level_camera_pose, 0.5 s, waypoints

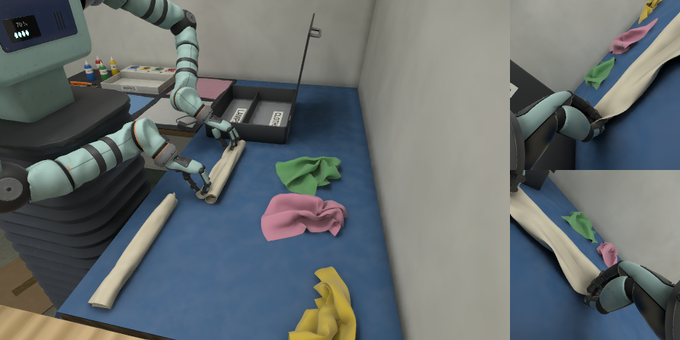R -149 508 624, 18 98 -4, 96 -18 -22, 5, tips 13 32 104, 18 49 104, 3 50 105. L -86 505 839, 24 97 -5, -94 25 21, 0, tips 13 -37 103, 17 -49 105, 3 -49 104. Base. Camera 527, 0 58 81, 100 0 0
R463627406518598496596482478005t500500500i500500500m500500500 L479626460524597495406525521000t500500500i500500500m500500500 B500500500

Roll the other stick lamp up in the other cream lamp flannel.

R460627408496600501597504478022t500489501i500508501m500507501 L475627460499600501402499522022t499514502i500493500m500491501
